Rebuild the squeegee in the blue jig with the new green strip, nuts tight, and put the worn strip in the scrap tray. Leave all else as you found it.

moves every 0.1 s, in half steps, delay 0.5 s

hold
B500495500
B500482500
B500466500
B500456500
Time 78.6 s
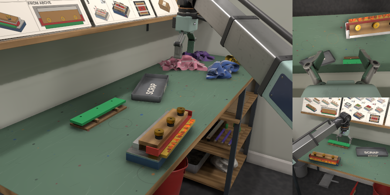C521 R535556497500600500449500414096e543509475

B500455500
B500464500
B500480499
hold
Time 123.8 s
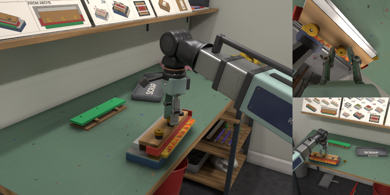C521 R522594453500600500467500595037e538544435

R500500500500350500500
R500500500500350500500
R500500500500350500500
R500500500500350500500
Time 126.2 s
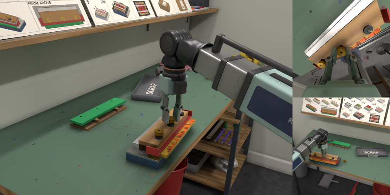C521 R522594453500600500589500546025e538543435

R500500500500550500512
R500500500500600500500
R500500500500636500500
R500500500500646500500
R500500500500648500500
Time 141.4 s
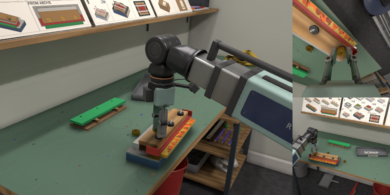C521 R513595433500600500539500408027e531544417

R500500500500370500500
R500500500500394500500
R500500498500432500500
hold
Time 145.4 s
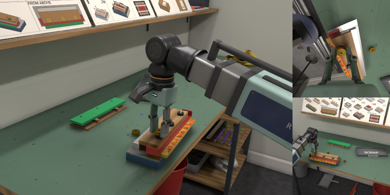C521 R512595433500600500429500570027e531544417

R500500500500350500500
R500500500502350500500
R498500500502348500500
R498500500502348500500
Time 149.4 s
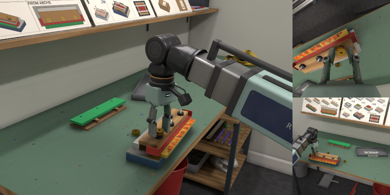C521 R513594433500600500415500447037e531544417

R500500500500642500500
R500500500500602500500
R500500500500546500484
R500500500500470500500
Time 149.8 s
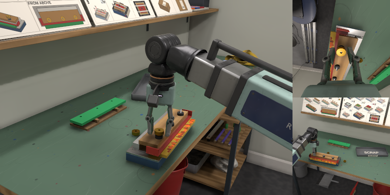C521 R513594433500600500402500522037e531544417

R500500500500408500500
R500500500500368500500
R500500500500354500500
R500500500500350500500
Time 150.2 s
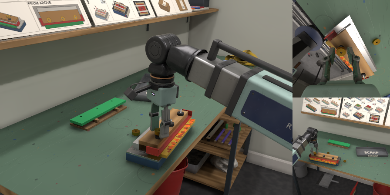C521 R513594433500600500449500586037e531544417

R500500500500350500493
R500500500500350500504
R500500500500350500500
R500500500500350500500
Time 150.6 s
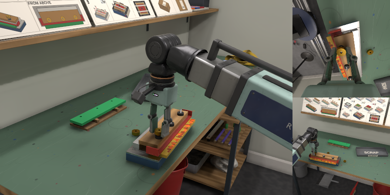C521 R513594433500600500415500553027e531544417

R500500500500350500500
R500500500500350500500
R500500500500348500500
R500500500500348500500
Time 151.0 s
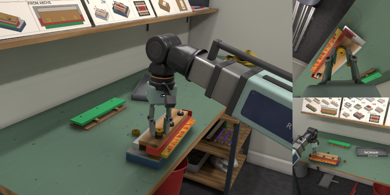C521 R513594433500600500405500468027e531544417

R500500500502350500500
R500500500502350500500
R500500500500350500500
R500500500500350500500
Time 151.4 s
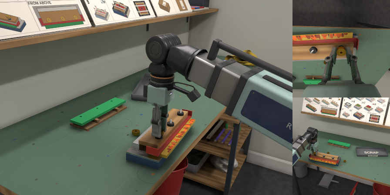C521 R513594433500600500455500411027e531544417

R500500500500350500500
R500500500500350500500
R500500500500350500500
R500500500500350500500
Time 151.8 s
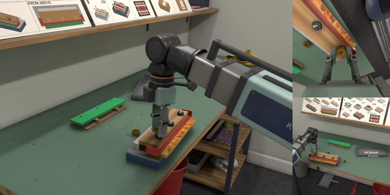C521 R513594433500600500552500414027e531544417

R500500500500358500500
R500500500500398500500
hold
hold
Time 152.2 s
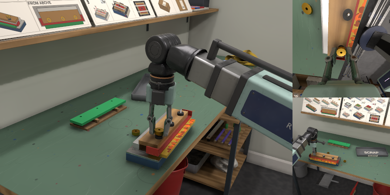C521 R513594433500600500597500475027e531544417

hold
hold
hold
R500500500500548500510
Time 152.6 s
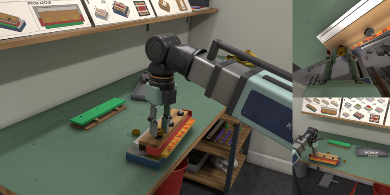C521 R513594433500600500582500557027e531544417

R500500500500598500500
R500500500500636500500
R500500500500646500500
R500500500500650500500
R500500500500650500500
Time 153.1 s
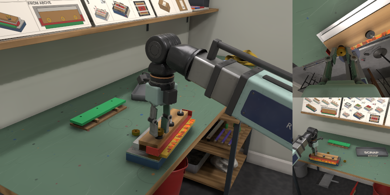C521 R513594433500600500580500560027e531544417

R500500500500650500500
R500500500500650500500
R500500500500650500500
R500500500500650500500
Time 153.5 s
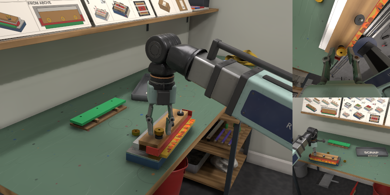C521 R513594433500600500600500498037e531544417

R500500500500650500500
R500500500500650500500
R500500500500650500500
R500500500500650500500
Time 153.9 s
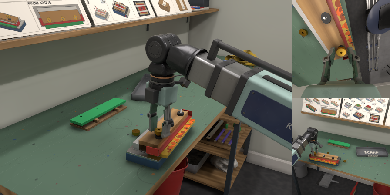C521 R513594433500600500561500421037e531544417

R500500500500650500500
R500500500500650500500
R500500500500650500500
R500500500500650500500
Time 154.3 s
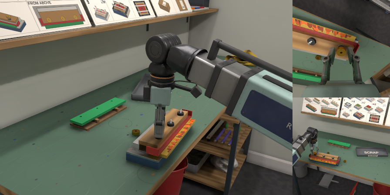C521 R513594433500600500477500403037e531544417

R500500500500650500500
R500500500500650502500
R500500500500650502500
R500500500500642500500
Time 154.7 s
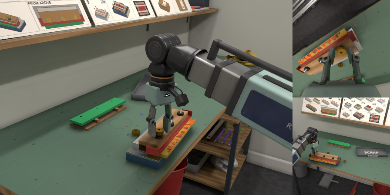C521 R513594433500600500410500457037e531544417

R500500500500600500500
R500500500500546500484
R500500500500470500500
R500500500500408500500
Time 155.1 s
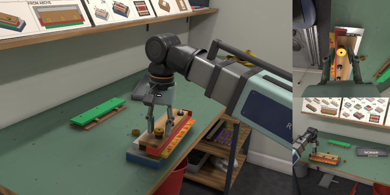C521 R513594433500600500410500543037e531544417

R500500500500368500500
R500500500500354500500
R500500500500350500500
R500500500500350500493
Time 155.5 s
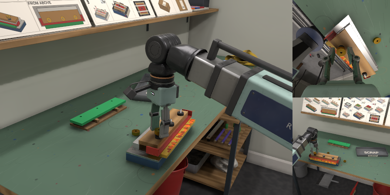C521 R513594433500600500454500589037e531544417

R500500500500350500504
R500500500500350500500
R500500500500350500500
R500500500500350500500
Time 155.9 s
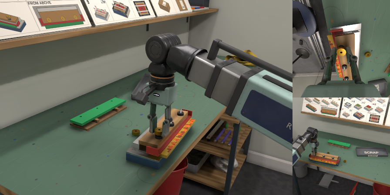C521 R513594433500600500410500543027e531544417

R500500500500350500500
R500500500500350500500
R500500500500350500500
R500500500500350500500
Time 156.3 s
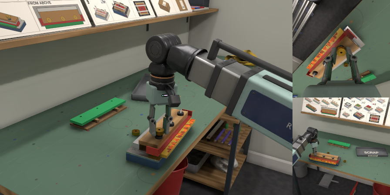C521 R513594433500600500410500457027e531544417

R500500500500348500500
R500500500502348500500
R500500500502350500500
R500498500500350500500
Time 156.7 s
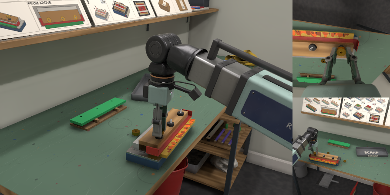C521 R513594433500600500476500403027e531544417

R500498500500350500500
R500496500500350500500
R500496500500350500500
R500496500500358500500
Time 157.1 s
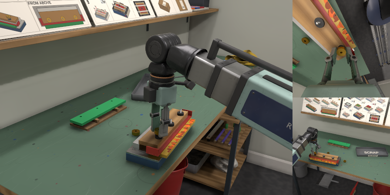C521 R513594433500600500561500421027e531544417

R500498500500398500500
hold
hold
hold
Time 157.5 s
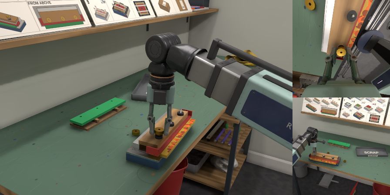C521 R513594433500600500600500498027e531543417

hold
hold
R500486500
R497474496
